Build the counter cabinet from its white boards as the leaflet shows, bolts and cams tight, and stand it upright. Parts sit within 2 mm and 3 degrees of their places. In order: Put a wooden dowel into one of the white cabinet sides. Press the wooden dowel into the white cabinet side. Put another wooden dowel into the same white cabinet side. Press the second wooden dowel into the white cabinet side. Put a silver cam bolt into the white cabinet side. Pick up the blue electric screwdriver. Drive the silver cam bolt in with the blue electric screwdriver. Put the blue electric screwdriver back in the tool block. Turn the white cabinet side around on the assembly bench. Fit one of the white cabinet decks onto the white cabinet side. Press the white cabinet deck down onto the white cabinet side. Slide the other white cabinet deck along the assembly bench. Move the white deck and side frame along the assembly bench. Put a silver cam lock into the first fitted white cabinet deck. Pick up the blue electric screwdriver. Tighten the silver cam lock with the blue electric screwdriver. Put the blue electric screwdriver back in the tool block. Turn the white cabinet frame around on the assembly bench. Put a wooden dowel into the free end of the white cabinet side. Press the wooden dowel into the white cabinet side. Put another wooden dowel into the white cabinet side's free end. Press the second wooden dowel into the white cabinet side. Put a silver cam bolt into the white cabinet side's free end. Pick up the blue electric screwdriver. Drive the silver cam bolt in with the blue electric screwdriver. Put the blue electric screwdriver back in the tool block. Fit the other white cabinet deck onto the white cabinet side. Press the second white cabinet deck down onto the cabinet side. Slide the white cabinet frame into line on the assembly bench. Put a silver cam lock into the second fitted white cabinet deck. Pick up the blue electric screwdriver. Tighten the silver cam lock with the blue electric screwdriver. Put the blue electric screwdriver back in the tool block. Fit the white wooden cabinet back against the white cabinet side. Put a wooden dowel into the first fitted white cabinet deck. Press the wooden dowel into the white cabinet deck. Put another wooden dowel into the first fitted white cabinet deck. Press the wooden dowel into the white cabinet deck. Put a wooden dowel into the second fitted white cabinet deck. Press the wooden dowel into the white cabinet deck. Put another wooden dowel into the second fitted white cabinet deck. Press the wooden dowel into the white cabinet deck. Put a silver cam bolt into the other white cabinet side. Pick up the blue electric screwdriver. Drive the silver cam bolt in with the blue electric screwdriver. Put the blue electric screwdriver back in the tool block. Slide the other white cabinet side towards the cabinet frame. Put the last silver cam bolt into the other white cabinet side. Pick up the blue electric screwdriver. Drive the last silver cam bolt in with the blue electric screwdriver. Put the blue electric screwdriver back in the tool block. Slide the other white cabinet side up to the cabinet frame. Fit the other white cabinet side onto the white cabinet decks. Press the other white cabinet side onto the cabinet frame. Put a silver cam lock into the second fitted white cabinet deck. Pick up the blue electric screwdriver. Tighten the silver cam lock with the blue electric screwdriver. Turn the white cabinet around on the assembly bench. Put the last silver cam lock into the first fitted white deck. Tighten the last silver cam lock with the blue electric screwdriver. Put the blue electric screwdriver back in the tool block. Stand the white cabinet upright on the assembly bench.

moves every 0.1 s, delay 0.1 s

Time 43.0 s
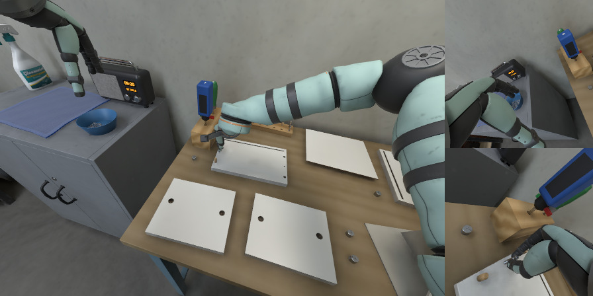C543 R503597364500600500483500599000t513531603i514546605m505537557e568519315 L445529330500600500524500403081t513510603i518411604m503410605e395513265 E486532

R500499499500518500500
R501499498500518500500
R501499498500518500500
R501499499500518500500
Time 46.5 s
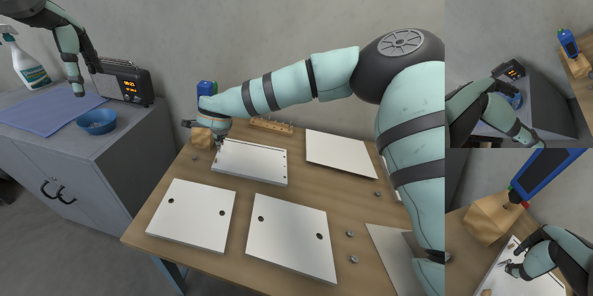C543 R503593364501600500529499596009t512524605i513555605m505537562e558515315 L445529330500600500524500403081t513510603i518411604m503410605e395513265 E486532

R501486499
R501489499
hold
hold
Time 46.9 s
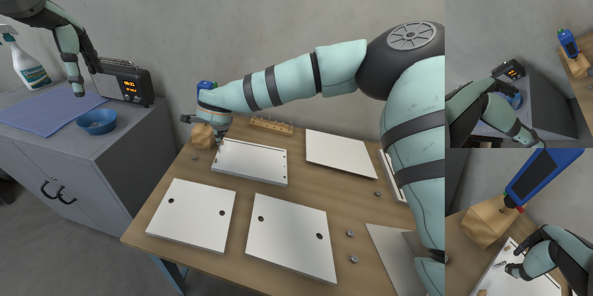C543 R503589364501600500529499596009t512524605i513555605m505537562e559513314 L445529330500600500524500403081t513510603i518411604m503410605e395513265 E486532

hold
B500501497
B499503486
B497507472
B495511458
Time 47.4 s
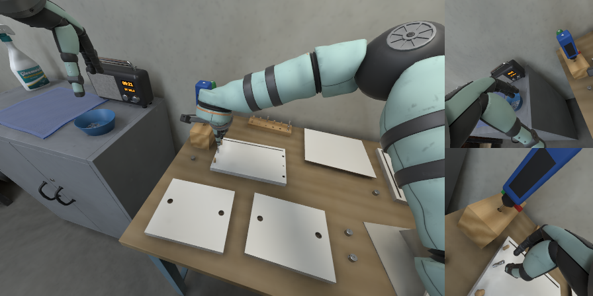C543 R503589364501600500529499596009t512524605i513555605m505537562e560513312 L445529330500600500524500403081t513510603i518411604m503410605e395513266 E486532

B494514447
B494516437
B493517431
B493518428
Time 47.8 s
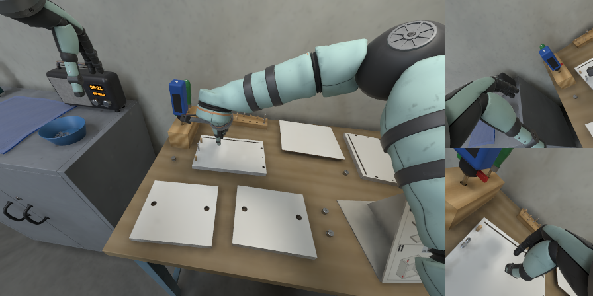C543 R503589364501600501529499596009t512524605i513555605m505537562e561513312 L445529330500600500524500403081t513510603i518411604m503410605e396513268 E486532

B493518428
B493517432
B494515439
B495513449
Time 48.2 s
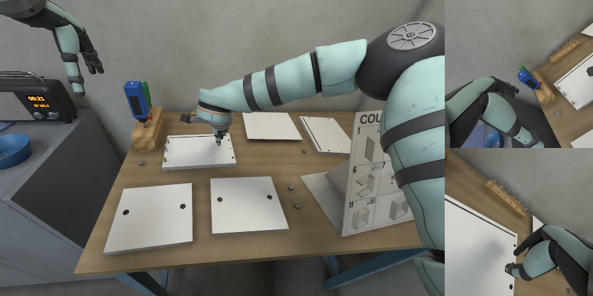C543 R503589364500600500529499596009t512524605i513555605m505537562e560513312 L445529330500600500524500403081t513510603i518411604m503410605e395513267 E486532

B496510461
B497506474
B499503488
hold
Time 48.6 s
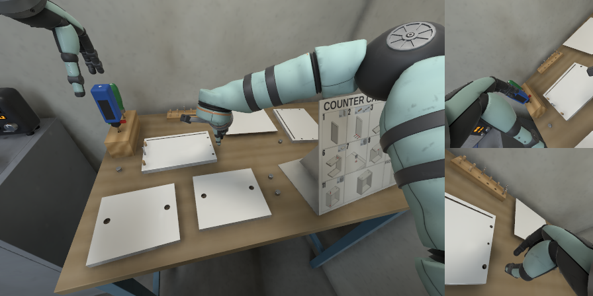C543 R503589364501600500529499596009t512524605i513555605m505537562e559514314 L445529331500600500524500403081t513510603i518411604m503410605e395513266 E486532

hold
hold
hold
L494496508t500498501i500502501m500502500
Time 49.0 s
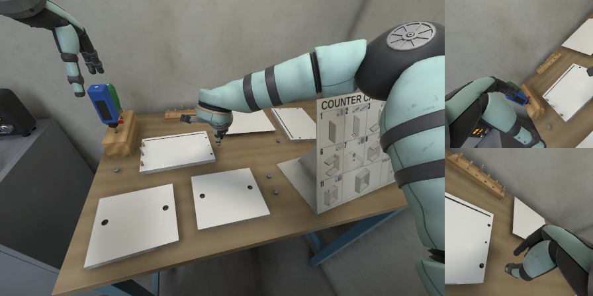C543 R503589364501600500529499596009t512524605i513555605m505537562e559513314 L445529330500600500524500403081t513510603i518411604m503410605e395513265 E486532

L485495521t500493501i500507501m500508500
L476502534t500494501m500501500
L470509543t500487503i500508502m500506500
L467515547t500498500i500501500m500502500
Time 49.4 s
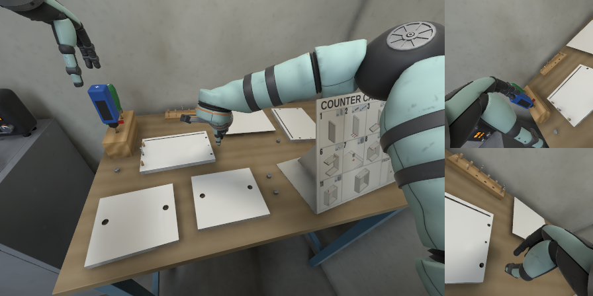C543 R503589364501600501529499596009t512524605i513555605m505537562e558514314 L437530342500600499524499403076t513504604i518418605m503415605e397518271 E486532

L467518547t500497500i500503500m500505500
L468522545t500501499i500501499m500505500
L470524541t500500499m500501500
L477525531t500484501i500510501m500506500
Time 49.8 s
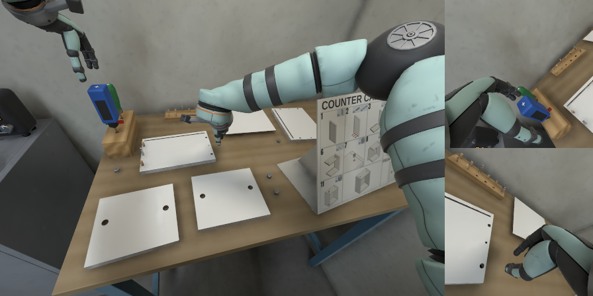C543 R503589364501600501529499596009t512524605i513555605m505537562e559513314 L422539362501600498523498403068t513501605i518421606m504420605e403527279 E486532

L485523520t500500499i500501500m500501500
L493514509t500490500i500507500m500505500
Lt500507499i500496499m500499500
hold
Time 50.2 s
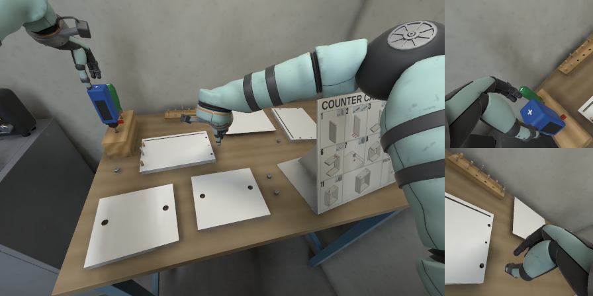C543 R503589364501600500529499596009t512524605i513555605m505537562e559513313 L417547370500600499523499403057t513494605i518426606m504423605e404531281 E486532

hold
L501498499
Li500499500
L501501499
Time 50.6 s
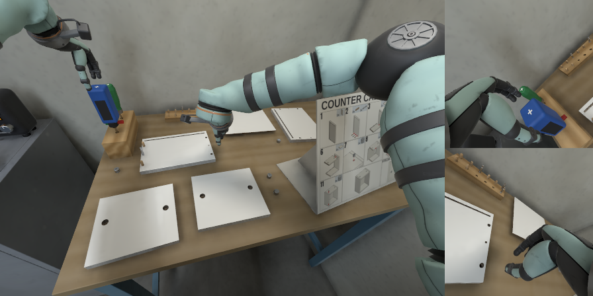C543 R503589364501600500529499596009t512524605i513555605m505537562e559513314 L417547371500600500524500403065t513499605i518422605m504422605e404531281 E486532

L502504499
L502509499
L502515500
L501519500
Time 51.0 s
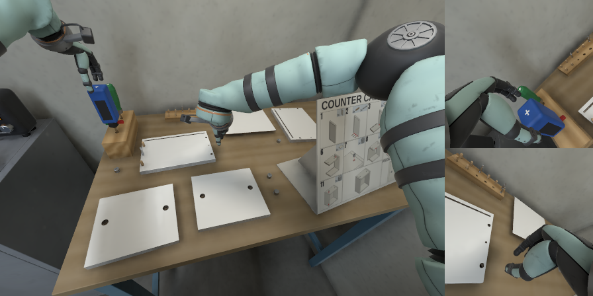C543 R503589364501600500529499596009t512524605i513555605m505537562e559513314 L417551371500600500524500403066t513500605i518422605m504422605e403533281 E486532

L500520499
L500520498
L501519498
L501518498
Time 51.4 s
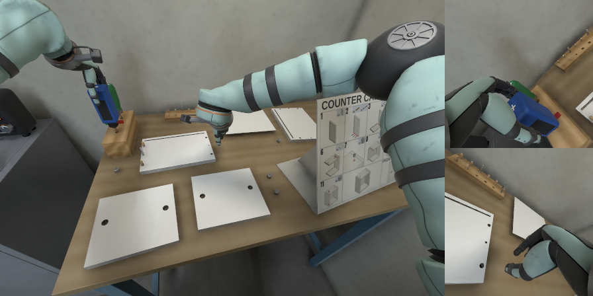C543 R503589364501600500529499596009t512524605i513555605m505537562e559513314 L417560371500600500524500403066t513500605i518422605m504422605e401538280 E486532

L501514498
L501508498
hold
hold
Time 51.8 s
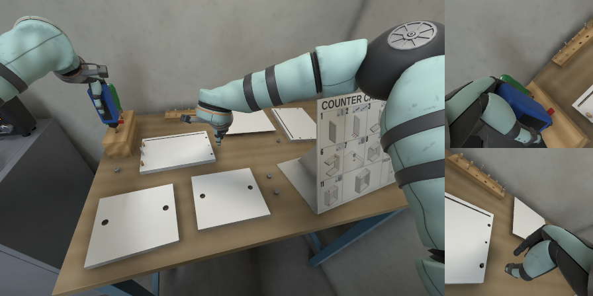C543 R503589364501600500529499596009t512524605i513555605m505537562e559513314 L417566371500600500524500403066t513500605i518422605m504422605e400541280 E486532

hold
hold
hold
L501498498
L501497498
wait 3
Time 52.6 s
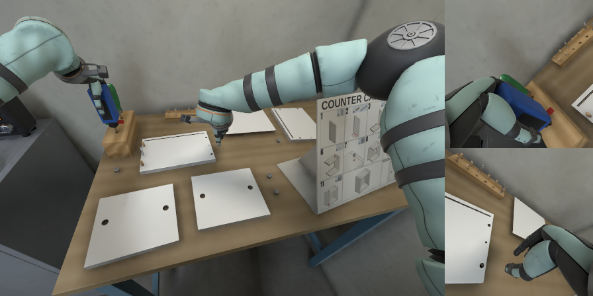C543 R503589364501600500529499596009t512524605i513555605m505537562e559513314 L417565371500600500524500403066t513500605i518422605m504422605e400541280 E486532

Lt500496500i500505500m500505500
hold
Lt500496500i500505500m500505500
Lt500496500i500505500m500505500
Lt500496500i500505500m500505500
